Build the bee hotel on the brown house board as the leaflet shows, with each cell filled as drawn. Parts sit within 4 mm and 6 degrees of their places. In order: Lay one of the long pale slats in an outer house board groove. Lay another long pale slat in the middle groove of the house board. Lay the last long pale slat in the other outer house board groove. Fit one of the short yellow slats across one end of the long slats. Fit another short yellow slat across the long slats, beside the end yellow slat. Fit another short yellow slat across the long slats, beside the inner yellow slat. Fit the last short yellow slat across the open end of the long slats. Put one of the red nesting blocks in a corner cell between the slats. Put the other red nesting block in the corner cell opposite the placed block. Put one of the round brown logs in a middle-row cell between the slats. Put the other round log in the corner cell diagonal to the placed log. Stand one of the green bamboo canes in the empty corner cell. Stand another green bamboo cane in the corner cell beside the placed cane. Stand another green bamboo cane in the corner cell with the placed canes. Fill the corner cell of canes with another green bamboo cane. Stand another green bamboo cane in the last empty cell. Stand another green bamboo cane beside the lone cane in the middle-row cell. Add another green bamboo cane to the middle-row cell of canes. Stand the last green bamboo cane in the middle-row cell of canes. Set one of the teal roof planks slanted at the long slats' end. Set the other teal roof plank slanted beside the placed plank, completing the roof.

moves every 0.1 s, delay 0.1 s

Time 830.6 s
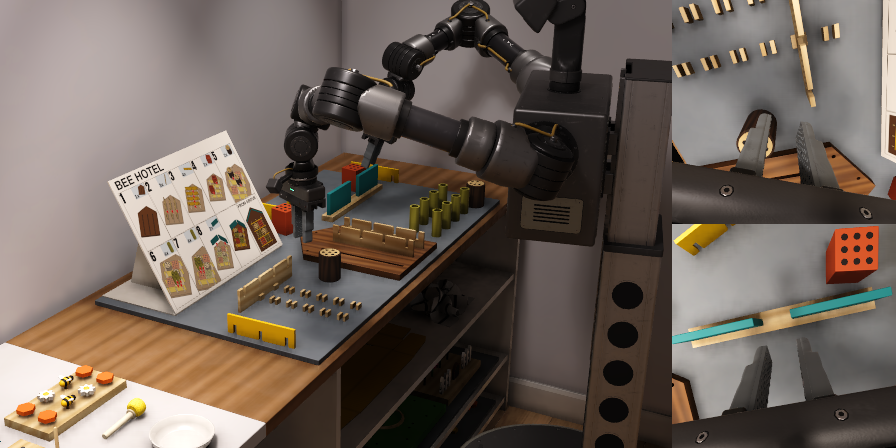C521 R523702871470594516548500588026e588614894 L482706750500600500439500580026e505615698

L473503477500479500500
L473502477500479500500
L474503478500480500500
L478508482500484500500
L485512487500489500500
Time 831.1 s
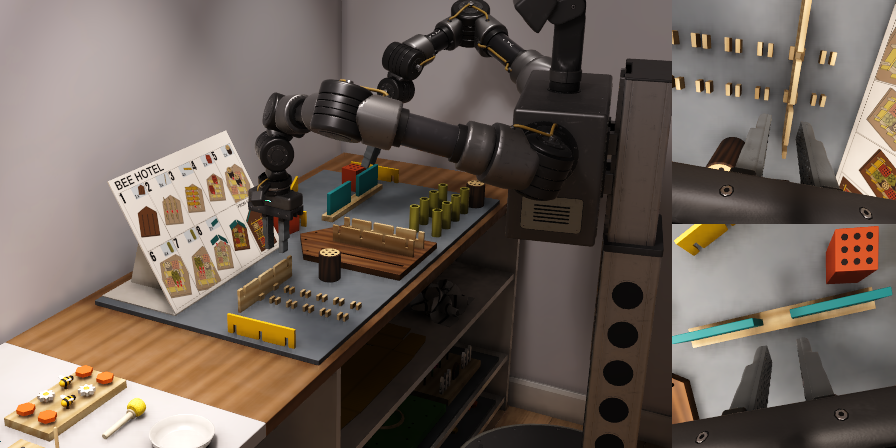C521 R523702870470594516548500588026e588614894 L469707739500600500416500554026e504619692

L492510493500494501500
hold
hold
hold
hold
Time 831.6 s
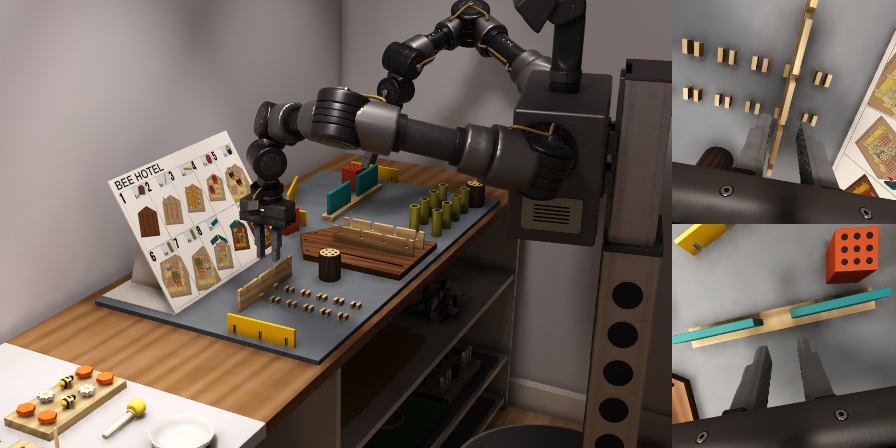C521 R523702870470594516548500588026e588614894 L466710737500600500412500547026e503622691

L500507501
L500515501e498507505
L500522501e498510504
L499522500
L500522500
